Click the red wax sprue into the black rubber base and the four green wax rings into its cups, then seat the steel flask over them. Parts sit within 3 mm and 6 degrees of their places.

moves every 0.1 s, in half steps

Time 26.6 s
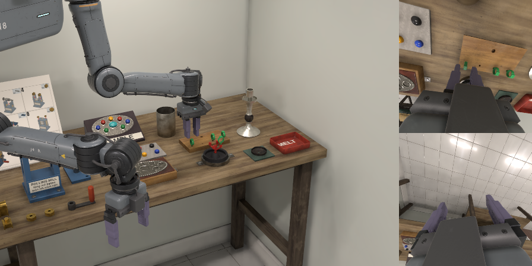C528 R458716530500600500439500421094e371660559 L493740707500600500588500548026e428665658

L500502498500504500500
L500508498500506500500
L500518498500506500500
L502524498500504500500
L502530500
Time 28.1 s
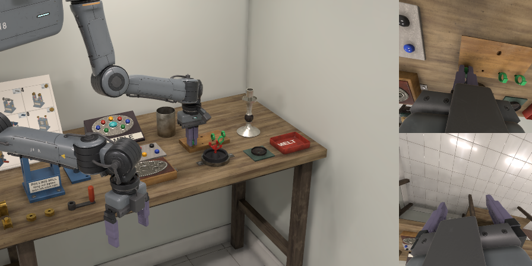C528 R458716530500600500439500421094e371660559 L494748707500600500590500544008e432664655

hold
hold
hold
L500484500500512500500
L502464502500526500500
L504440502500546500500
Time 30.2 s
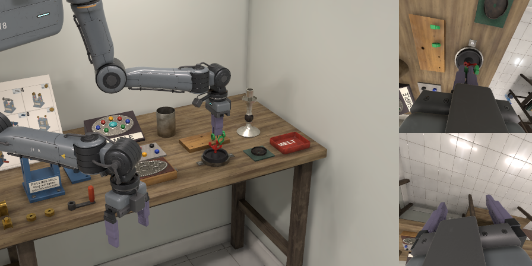C528 R458716530500600500439500421094e371660558 L516730694500600500543500410008e431665669

hold
hold
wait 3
L500510500
L502520498498500500500
L500520498
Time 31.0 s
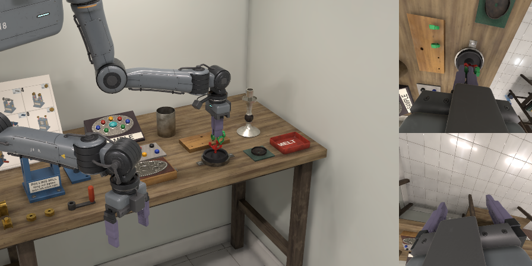C528 R458716530500600500439500421094e371660559 L516733694500600500543500410008e431665668

L500516500
L496516500
L494516497500500502500
L490518497500500504500
L488522497
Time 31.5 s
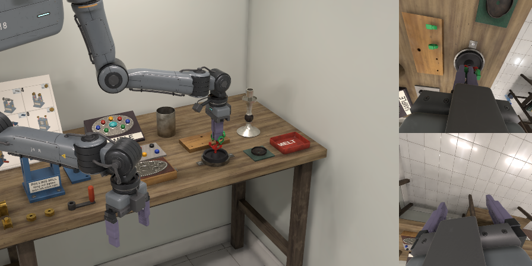C528 R458715531500600500439500421094e371660559 L516735694500600500543500410008e432665668

L486522496
hold
L488518497
hold
L490516497
L494510497500500502500
L498502500500500500510
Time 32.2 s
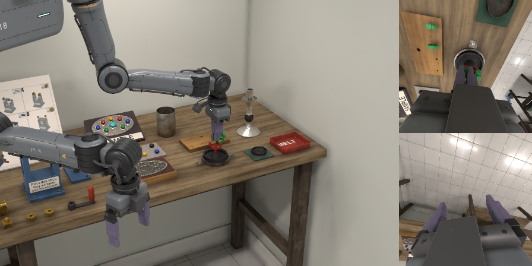C528 R458716531500600500439500421094e371660559 L516736694499600500543500410008e432665668

L500502500500500498508
hold
hold
L502496500
L502482500
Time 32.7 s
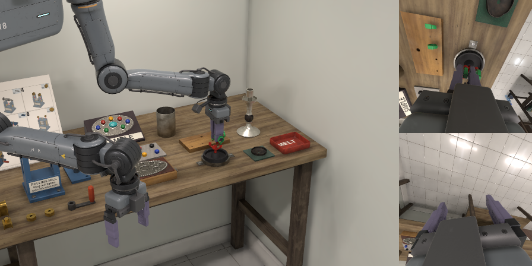C528 R458715530500600500439500421094e371660559 L516736693500600500543500410016e432665667

L500468502
L500460504500496500500
L499460506500490500510
L498474518500472500500
L495492532500452500500
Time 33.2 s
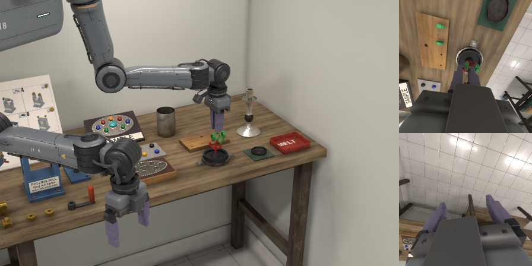C528 R458715530500600500439500421094e371660559 L516726696500600500553500415016e430665670

L495500542500438500500
L495500546500430502500
L495500548500426502500
L493500547500426500500
L493502547502426500500
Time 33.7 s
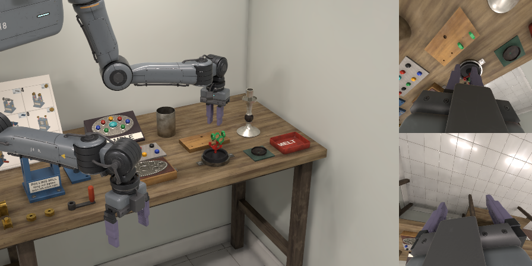C528 R458716530500600500439500421094e371660559 L514726708500600500594500465026e435664672

L495506546502424500500
L496522538500426500500
L497538528500430500500
L498548516500440500500
L499550508500454500500
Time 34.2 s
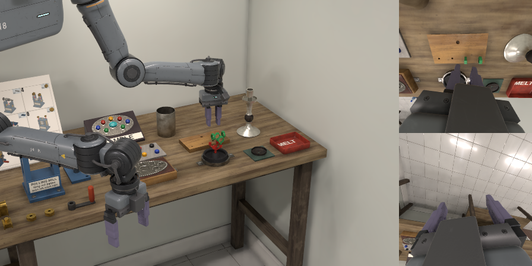C528 R458716530500600500439500421094e371660559 L513734717500600500595500532026e445661670

L500536502502470500500
L500520500502486500500
L500508500500494500500
L500502500500498500500
hold
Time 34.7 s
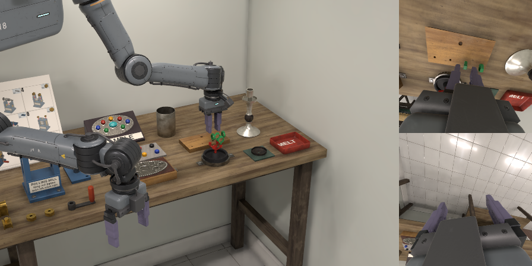C528 R458716530500600500439500421094e371660558 L513739717500600500589500546026e449659667

hold
hold
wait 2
L500510500500504500500
L500520500500506500500
L500530500500504500500
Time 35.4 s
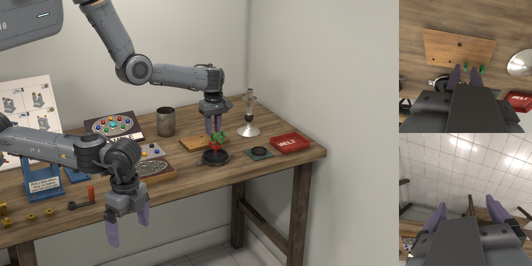C528 R458716530500600500439500421094e371660559 L513743717500600500590500544026e449659667

L500536500
L500530498
L500518500
hold
hold
L500500498500500500474
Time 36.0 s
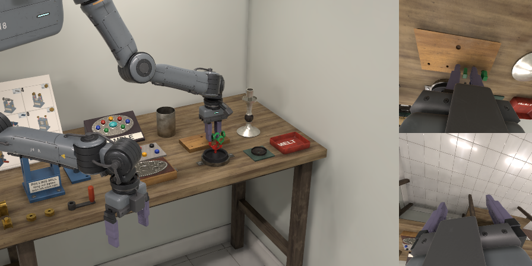C528 R458716530500600500439500421094e371660559 L513748717500600500590500544026e452658667

hold
hold
hold
hold
hold
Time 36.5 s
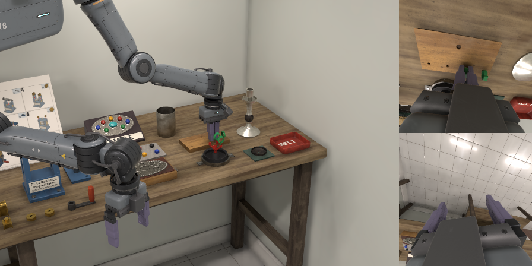C528 R458716530500600500439500421094e371660559 L513748717500600500590500544009e452658667

hold
hold
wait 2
L500484500500512500500
L500464500500526500500
L500442500500544500500
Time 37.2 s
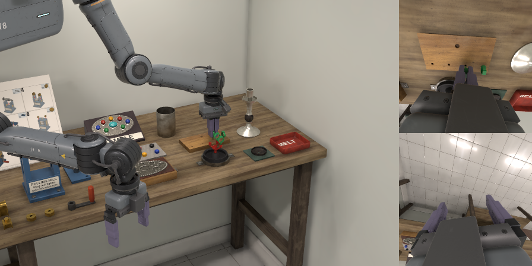C528 R458716530500600500439500421094e371660559 L513743717500600500595500531008e449659667

L501424494500562500500
L500424480500570500500
L498434466498574500500
L499448454498576502500
L500464442500574502500
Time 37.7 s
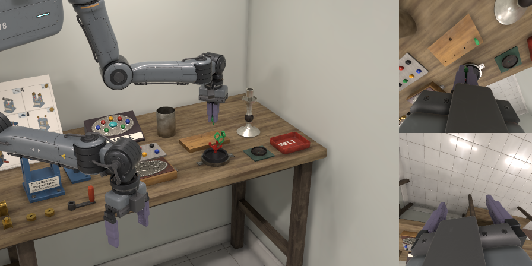C528 R458716531500600500439500421094e371660558 L513725709500600500593500463008e435664673

L500480428500574500500
L499492419498574500500
L499500417498570500500
L500506424500564500500
L500524442500548500500
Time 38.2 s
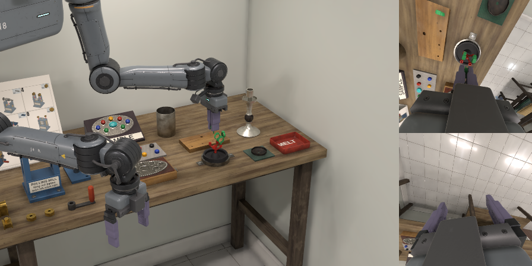C528 R458716530500600500439500421094e371660558 L513724687500600501551501414008e426666670

L500538464500528500500
L500534482498514500500
L501520494
hold
L500502502
hold
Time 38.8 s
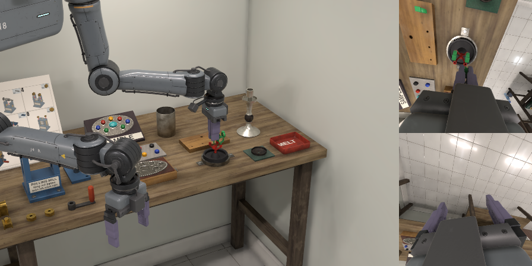C528 R458716530500600500439500421094e371660558 L513731684500600500543500410008e426666667

hold
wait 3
L500510502
L500520502502500500500
L500520500
L500516498
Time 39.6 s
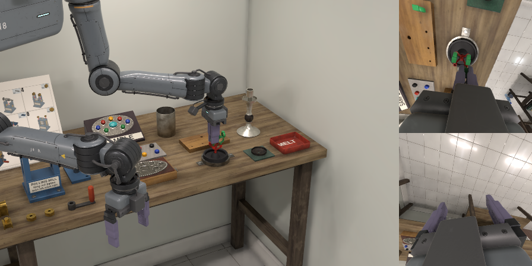C528 R458716530500600500439500421094e371660559 L513734684500600501543501410008e426666666

L496514500
L492516499500500502500
L490518499
L488520499
L486520498
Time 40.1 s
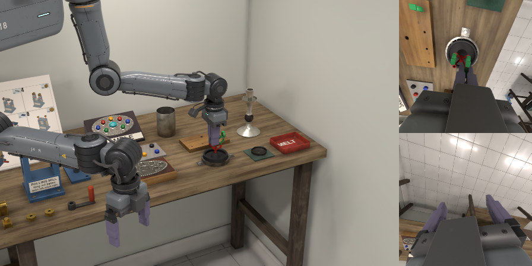C528 R458715531500600500439500421094e371660559 L513735684500600500543501410008e426666666

hold
L488518499500500504500
hold
hold
L494510499500500500500
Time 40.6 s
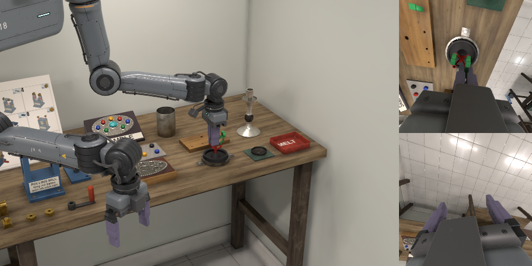C528 R458716531500600500439500421094e371660559 L513735684499600500543501410008e426666666

L500502500500500498510
L500502500500500500508
hold
hold
L500500500
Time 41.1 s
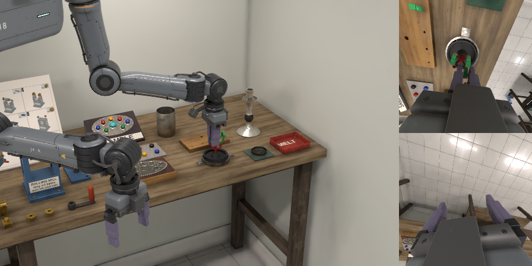C528 R458716530500600500439500421094e371660559 L513736684499600500543501410016e427666666

hold
L502496500
L500484500
L500470500
L501460506500496498500
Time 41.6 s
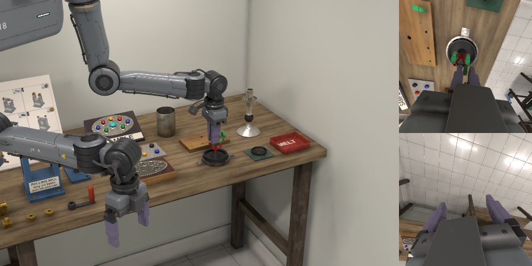C528 R458715530500600500439500421094e371660559 L513732684500600500543501410016e426666667

L502460514500488500510
L509476531498470500500
L515492550498450500500
L517500566500436500500
L520500575502430500500
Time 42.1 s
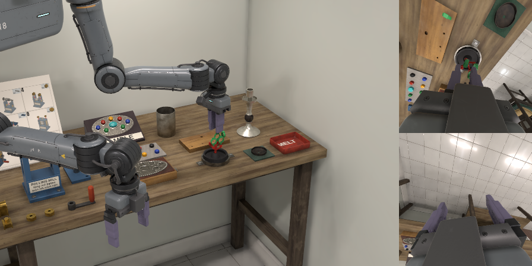C528 R458715530500600500439500421094e371660559 L516726695500600500572500431026e431665670

L520500577500428500500
L520500577500426500500
L520502575500426500500
L520506573500426500500
L516522560502428500500
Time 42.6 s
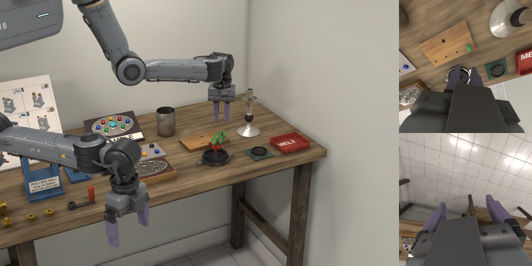C528 R458716530500600500439500421094e371660559 L521727716500600499600500494026e446660674

L511538545502430500500
L505548525500440500500
L503548510500454500500
L502536502502472500500
L500520500502486500500
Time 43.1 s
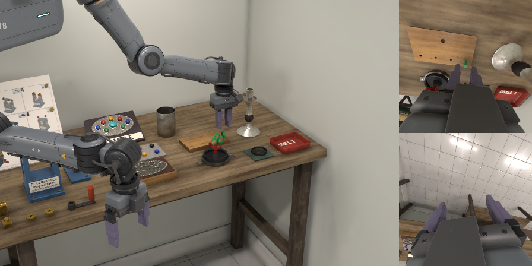C528 R458716530500600500439500421094e371660559 L523738722500600500590500543026e459654674

L500508500
hold
hold
hold
hold
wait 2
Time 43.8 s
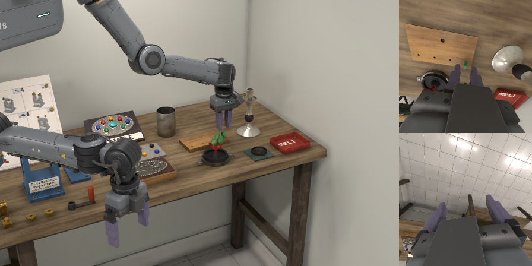C528 R458716530500600500439500421094e371660559 L523739722500600500589500545026e459654673

L500512500
L500526498500502500500
L500534498
L500536500
L500526500
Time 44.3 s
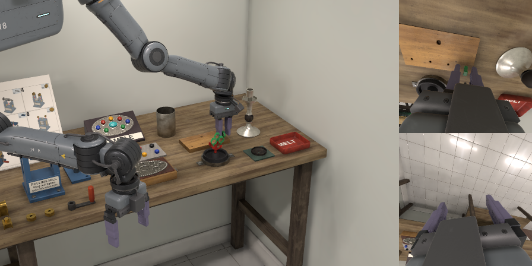C528 R458716530500600500439500421094e371660559 L523747722500600500590500544026e462652675

L500514500
hold
hold
L500500500500500500474
hold
hold
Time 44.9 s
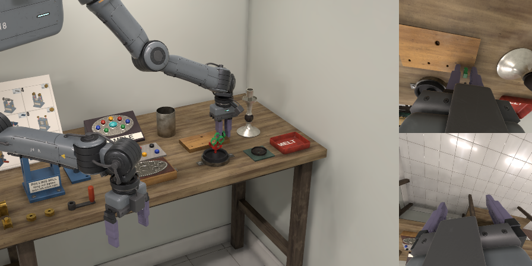C528 R458716530500600500439500421094e371660559 L523748722500600500590500544018e462652676

hold
hold
hold
hold
hold
L500484500500512500500
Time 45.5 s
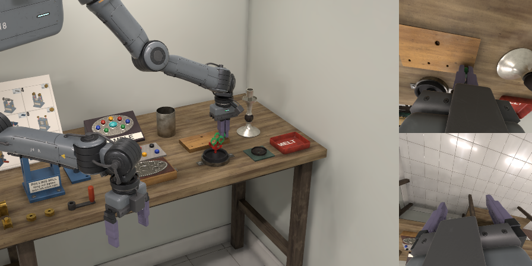C528 R458716530500600500439500421094e371660559 L523748722500600500590500544008e462652676

L500464500500526500500
L498442498500546500500
L497424494500562500500
L492424481500570500500
L487434468500574502500
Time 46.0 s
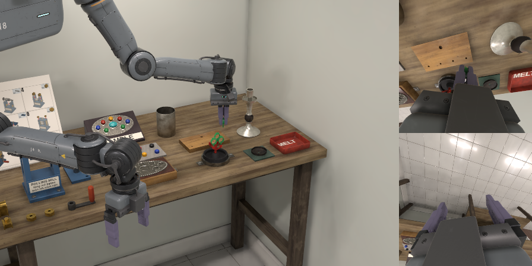C528 R458716531500600500439500421094e371660558 L522732720501600501600499499008e450658674

L481450456498576502500
L476464445498574502500
L471480432500574500500
L468492424500574500500
L467500420500572500500
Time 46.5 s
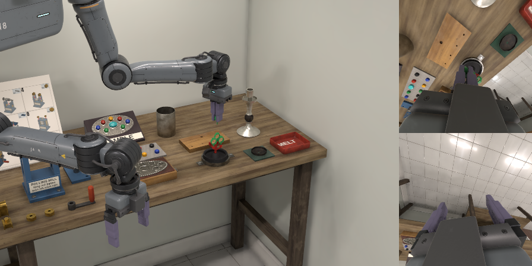C528 R458716530500600500439500421094e371660558 L515723704500600501575500434008e432664673

L468508426498566500500
L476526445498548502500
L486538464500530500500
L494532483500514500500
L498520496
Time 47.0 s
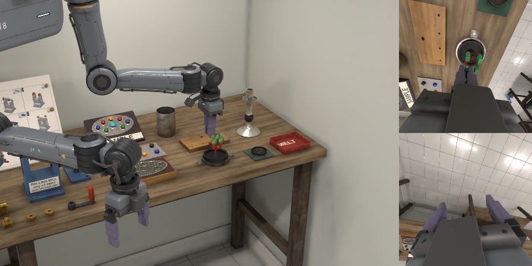C528 R457716530500600500439500421094e371660558 L510729690500600500543500410008e424666668

L502508502
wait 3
L500500500
hold
hold
L500512500
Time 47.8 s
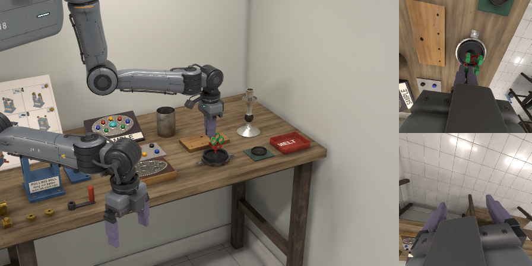C528 R458716530500600500439500421094e371660559 L510731691500600500543500410008e424666667

L500522498
L500520498
L500516498
L496516500
L492514499500500502500
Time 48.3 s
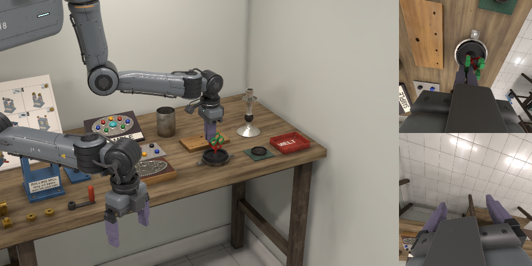C528 R458715531500600500439500421094e371660558 L510735690500600500543500410008e425666666

L490518499
L488522497500500504500
L488520497
hold
hold
L494510497500500500500
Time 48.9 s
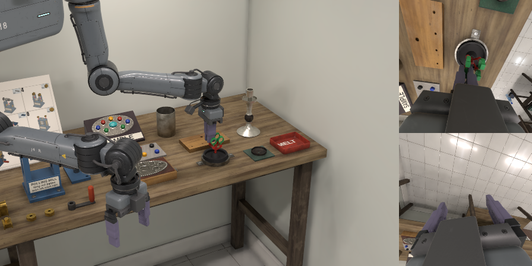C528 R458716531500600500439500421094e371660559 L510736690499600500543500410008e425666666

L500504500500500498510
L500502500500500498508
hold
hold
hold
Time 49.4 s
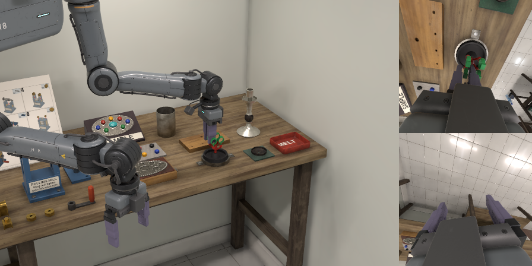C528 R458716530500600500439500421094e371660559 L510736690500600500543500410018e425666666

hold
L500496500
L500484500
L500468502
L497456506500498500500
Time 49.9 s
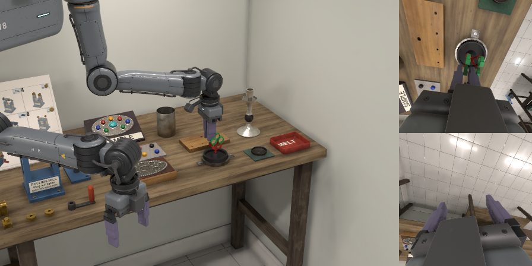C528 R458715530500600500439500421094e371660559 L510732691500600500543500410016e424666667

L493452511500492500540
L474468533500476502540
L455490557500462502540
L442500574500452500540
L437502580500446500540
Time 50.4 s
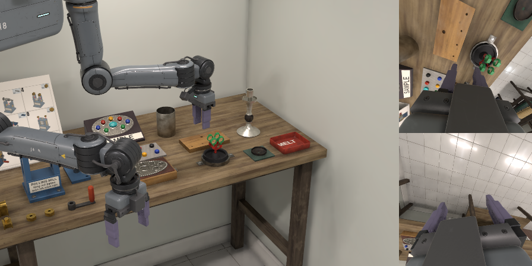C528 R458716530500600500439500421094e371660559 L501725702500600500566500425047e418666669

L437500582500444500540
L437500584500444500533
L435500583500444500500
L435500583500444502500
L437500582500444502500
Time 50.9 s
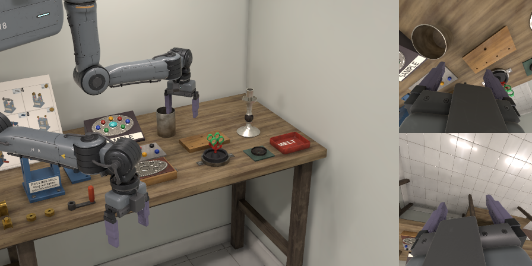C528 R458715530500600500439500421094e371660559 L483725725500600499595500470094e415666669

L441500580502446500500
L448500567502456500500
L460500552500466500500
L476500532500478500500
L488500515502490502500
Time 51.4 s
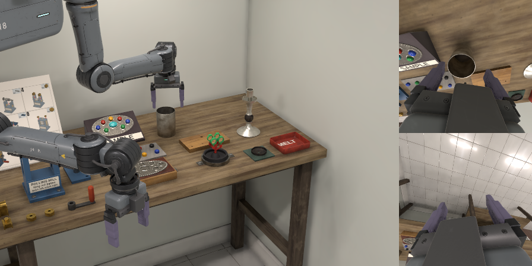C528 R458716531500600500439500421094e371660559 L470725741501600500600499507094e418666672

L495502506502496502500
L498500504
hold
hold
hold
L495508493
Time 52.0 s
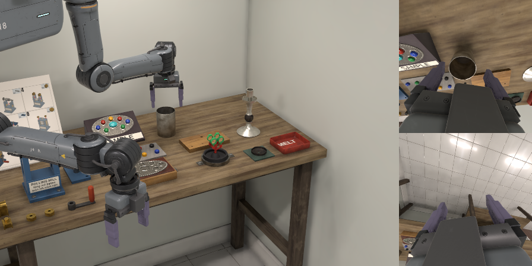C528 R458716530500600500439500421094e371660559 L470725742500600500600500509094e417666673

L491516489
L493532491
L496546496
L500548498
L500540498
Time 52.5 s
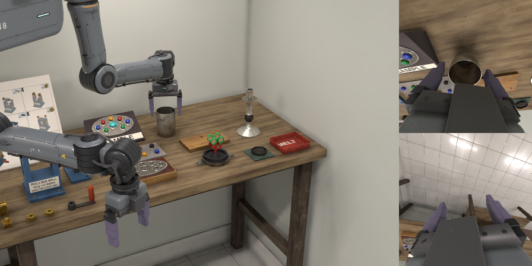C528 R458716530500600500439500421094e371660558 L468735741500600500600500509094e422666668

L500524500500500500500
L500512502
hold
L500502500
L500500500500500500460
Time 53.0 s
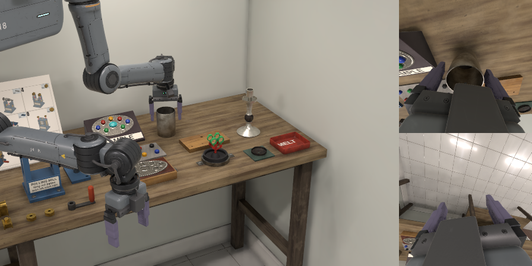C528 R458716530500600500439500421094e371660558 L468738741500600500600500509094e424666667

L500500500500500500460
L500500502500500500460
L500500500
hold
L500500500500500500460
L500500500500500500490
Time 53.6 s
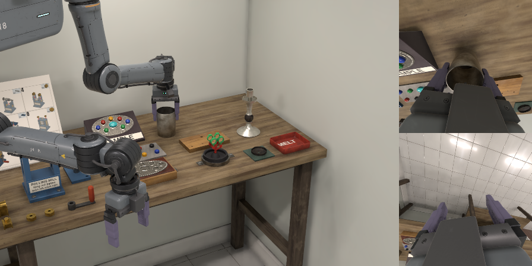C528 R458716530500600500439500421094e371660559 L468738740500600500600500509074e424666667

L500500500500500500490
L500500500500500500490
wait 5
L500482500
L500462500
L500434504
L502408500
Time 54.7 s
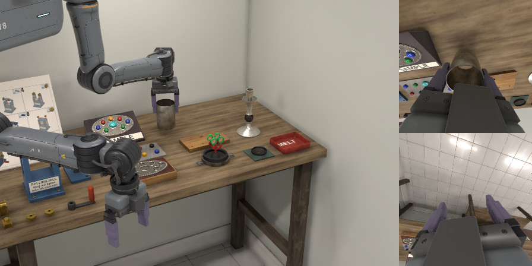C528 R458715530500600500439500421094e371660559 L468728741500600500600500509074e419666670

L511398491
L523404476
L543428452
L560456432
L569480423
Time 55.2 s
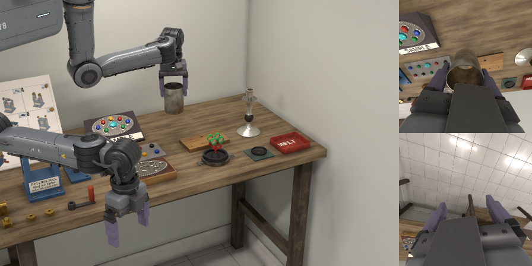C528 R457716530500600500439500421094e371660559 L479709729500600500600500509074e408665681

L571494421
L573498421
L573498419
L573498421
L571498421
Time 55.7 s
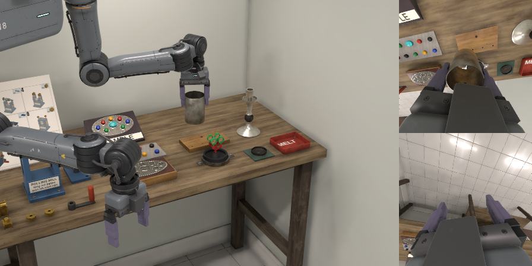C528 R457716530500600500439500421094e371660558 L498709707499600500600501509074e415665683

L571496421
L569496425
L559498436
L546500451
L525504471
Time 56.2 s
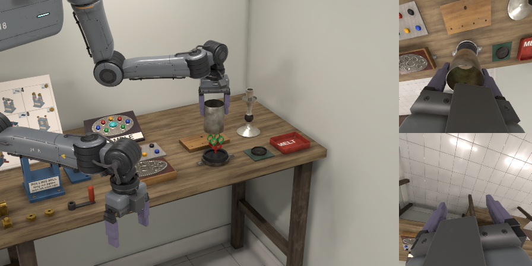C528 R458716530500600500439500421094e371660558 L514709689500600500600500509074e429664682

L511508487
hold
hold
hold
hold
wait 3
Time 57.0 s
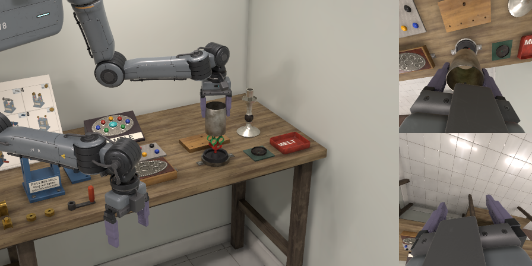C528 R457716530500600500439500421094e371660559 L515710689500600500600500509074e430664680

L500514502
L500534502
L500558500
L500574500
L500572500
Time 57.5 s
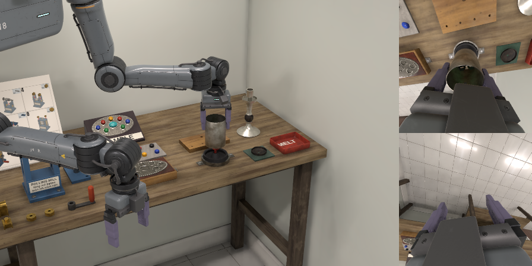C528 R457716530500600500439500421094e371660558 L514724689499600499600501509074e430665672

L500560500502500498500
L502542500
L500528500
L502518502
L500514500
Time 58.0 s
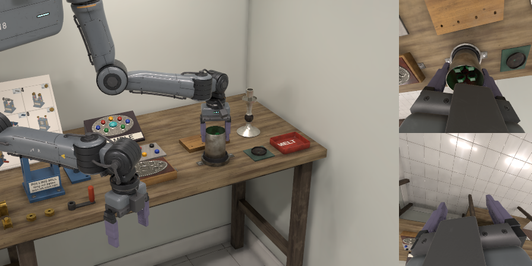C528 R457716530500600500439500421094e371660558 L514734689500600500600500509074e433665664

L498508498
L498506498500500502500
hold
hold
L496506498500500500500
hold
